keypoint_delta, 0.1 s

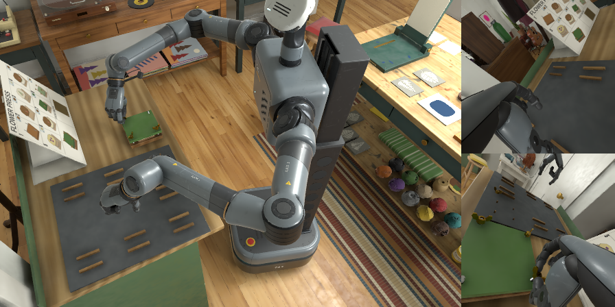R -430 991 960, -2 100 -7, -11 -7 -99, 2, tips 17 33 107, 25 57 109, 6 45 64, -13 42 57. L -316 894 508, 1 100 1, 100 -1 -10, 37, tips 17 -10 123, 27 -82 125, 6 -44 75, -13 -41 67. Base. Camera 1046, 0 78 62, 100 0 0

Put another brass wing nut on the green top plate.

R501503501499500495500500504t501508497i500493496m500500500r500499500 L500500500495500500504500499t500499501i500500500m500500500r500500500 B500500500
